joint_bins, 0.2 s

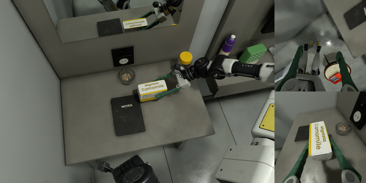R joints 58 93 -60 95 -6 34 64, 544 -549 96, 60 59 -54, 70 -71 0, 65. L joints 159 -9 -90 100 -76 35 -156, 378 -93 312, -1 0 -100, 0 -100 0, 124. Torso joints 376. Camera 333 -45 1120, 25 -38 -89, -84 -55 0

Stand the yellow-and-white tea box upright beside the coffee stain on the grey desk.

117 146 107 133 164 138 133 123 128 128 128 128 128 128 128 255 128
